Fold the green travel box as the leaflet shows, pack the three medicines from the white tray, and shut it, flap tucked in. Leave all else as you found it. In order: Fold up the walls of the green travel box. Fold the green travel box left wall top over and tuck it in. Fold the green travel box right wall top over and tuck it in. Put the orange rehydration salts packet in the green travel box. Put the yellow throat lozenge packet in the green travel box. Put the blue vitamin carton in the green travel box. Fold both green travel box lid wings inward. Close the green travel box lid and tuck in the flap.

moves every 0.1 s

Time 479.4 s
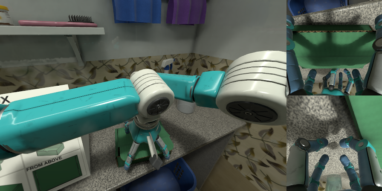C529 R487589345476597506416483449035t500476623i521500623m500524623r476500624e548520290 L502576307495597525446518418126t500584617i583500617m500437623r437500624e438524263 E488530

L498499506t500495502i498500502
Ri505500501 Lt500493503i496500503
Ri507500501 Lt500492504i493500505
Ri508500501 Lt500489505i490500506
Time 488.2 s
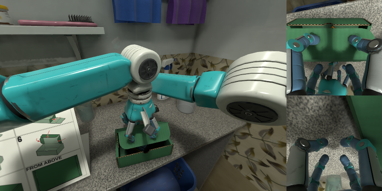C529 R487589345476597506416483449035t500476623i523500623m500524623r476500624e548520290 L499567311498600509447507415070t500542623i542500623m500458623r459500623e439519267 E488530

L499505501505500502500i493500499
L498508502506500502500
L498508504i495500499
Ri502500501 L498506504500500500500i496500500
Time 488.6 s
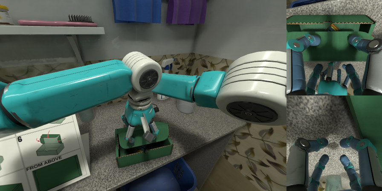C529 R487589345476597506416483449035t500476623i522500622m500524623r476500624e548520290 L499571313497599515447511416070t500542623i540500623m500458623r459500623e438520266 E488530

L499503503i497500500
Ri503500501 Li498500501
Lt500499500i500500501
hold
L500501500501499501500t500498500i501500501
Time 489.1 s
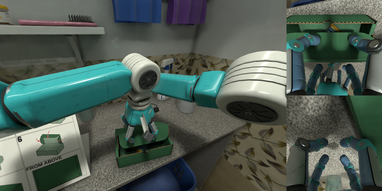C529 R487589345476597506416483449035t500476623i523500623m500524623r476500624e548520290 L498571313497599514447510416070t500542623i541500623m500458623r459500623e439520266 E488530

Ri503500501 L500505498503499501500i501500500
L501508497505500501500i501500500
L501509497506500502500
L501510496507500502500
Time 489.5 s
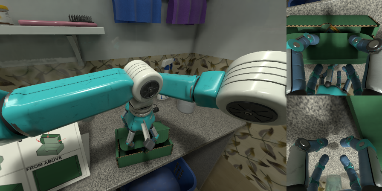C529 R487589345476597506416483449035t500476623i523500623m500524623r476500624e548520290 L499574312495598520447514416070t500541623i542500624m500458623r459500623e438522265 E488530

L501510496508500502500t500499500i498500499
L501508497507500501500i497500499
L500504498i496500499
Ri503500501 Li496500499
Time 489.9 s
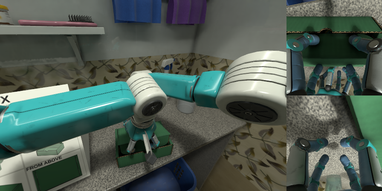C529 R487589345476597506416483449035t500476623i523500623m500524623r476500624e548520290 L499578311494596528447521418070t500542623i542500623m500458623r458500623e438524263 E488530

Li496500499m500501499r501500500
Ri503500500 Li495500499m500502499r502500501
Ri503500500 L500500499497500500500t500499500i500500501m500501500r501500501
L500502498490500498500
L501503496485500496500r502500500
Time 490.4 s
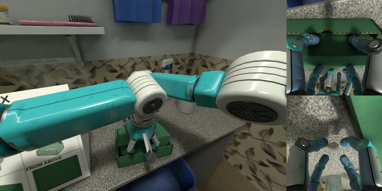C529 R487589345476597506416483449035t500476623i523500623m500524623r476500624e548520290 L499578311494597525447518417071t500542623i542500623m500458623r458500623e438524263 E488530

L502504493485500496500t500497499i498500501m500501501r503500500
L502505491486500496500t500495499i496500500r504500499
Ri501500500 L502506492486500496500i498500500r505500499
Ri499500500 L502506494488500497500i499500499m500502500r505500498
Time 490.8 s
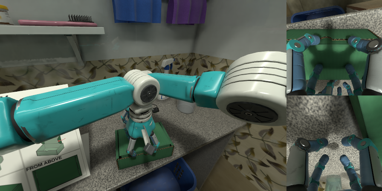C529 R487589345476597506416483449035t500476623i526500623m500524623r476500624e548520290 L500581307500600501448501415068t500539623i540500624m500458624r460500623e441523264 E488530

Ri498500500 L502503496t500501500i501500499m500503499r501500499
L501501497498500499500t500503501m500504499r498500501
Lm500504499r496500501
hold
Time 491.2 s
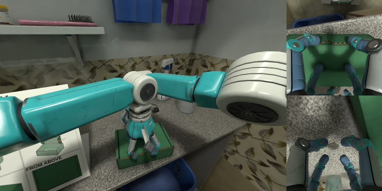C529 R487589345476597506416483449035t500476623i525500623m500524623r476500624e548520290 L500582306502600496448497415067t500540623i541500623m500459623r461500622e443523264 E488530

R500495500 L499496499m500501500r496500501
R502487502 L499489499m500498501r494500502
R505479504 L498482498r496500501e493495505
R511475505 L495479495501500501500m500498500r499500500
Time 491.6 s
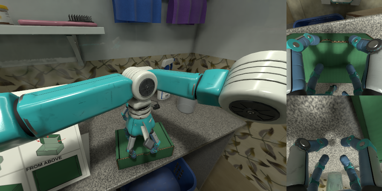C529 R488584346476597506416483449035t500476623i524500623m500524623r476500624e551520291 L500578306502600495448497415068t500541623i541500623m500460623r456500624e441522265 E488530

R517474505 L490479492503500501500r502500499
R525473505 L483479487505500501500m500499500
R530472505 L477479483506500502500
R532471505 L474480481506500502500r501500500
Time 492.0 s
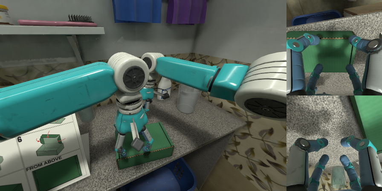C529 R498573349476597507416483449035t500476623i524500623m500524623r476500624e562521293 L492569301500600502448502415069t500541624i541500623m500459623r458500623e430524263 E488530

R532471506 L473480480506501502500e466502494
R533470506 L472479480506500502500e463493499
R527475504 L473479480506500502500e462484503
R515486502 L473479480506500502500e462478504
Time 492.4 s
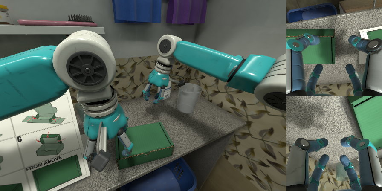C529 R512561351476597506416482449035t500476623i524500623m500524623r476500624e573519295 L480560293497599512447509416069t500541624i541500623m500459623r459500623e414521263 E488530

L477483483505500501500e470479503
L487491491e484488502
hold
hold
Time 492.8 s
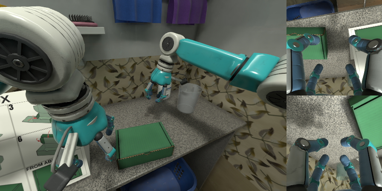C529 R513560352476597506416482449035t500476623i524500623m500524623r476500624e574519295 L474556289497598517447513416069t500541624i541500623m500459623r459500623e406515264 E488530

hold
hold
hold
hold
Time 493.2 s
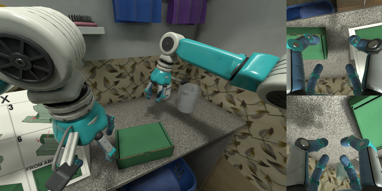C529 R513560352476597506416482449035t500476623i524500623m500524623r476500624e574519295 L474556289497599517447512416069t500541624i541500623m500459623r459500623e406515264 E488530

hold
hold
hold
hold
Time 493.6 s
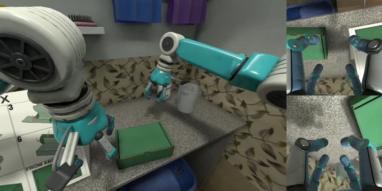C529 R513560352476597506416482449035t500476623i524500623m500524623r476500624e574519295 L474556289497599517447512416069t500541624i541500623m500459623r459500623e406515264 E488530

hold
hold
hold
hold
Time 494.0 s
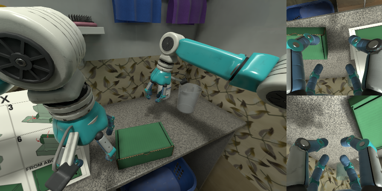C529 R513560352476597506416482449035t500476623i524500623m500524623r476500624e574519295 L474556289497599517447512416069t500541624i541500623m500459623r459500623e406515264 E488530

done
